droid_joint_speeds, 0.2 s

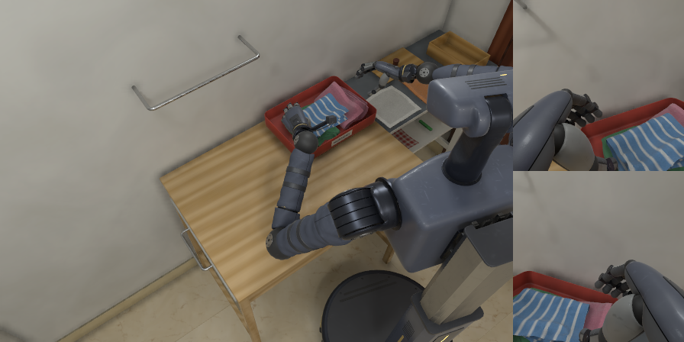R joints 80 45 -100 84 -55 5 170, 673 -115 1006, 19 61 -77, 87 26 41, 62, tips 15 9 124, 21 85 126, 4 85 125, -13 86 122, -28 89 109. L joints 19 28 -24 117 7 -57 59, 599 151 1004, 49 -39 -78, -87 -26 -41, 61, tips 14 -9 125, 22 -85 125, 4 -85 126, -13 -86 122, -27 -88 109. Torso joints 748. Base. Camera -338 514 2099, 57 -11 -81, -29 -95 -8

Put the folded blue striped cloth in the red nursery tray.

[0.74, 0.03, -0.85, 0.25, 0.29, -0.07, 0.33, 0.27, 0.000, -0.015, 0.000, 0.000, 0.016, 0.000, 0.000, 0.015, 0.000, 0.000, 0.016, -0.005, 0.002, 0.011, -0.004, 0.20, 0.00, 0.00, 0.20, 0.29, -0.61, -0.01, 0.26, 0.000, 0.022, 0.000, -0.005, -0.020, 0.000, 0.000, -0.020, 0.000, 0.000, -0.020, 0.000, -0.002, -0.013, -0.005, 0.000, 0.000, 0.000, 0.00]
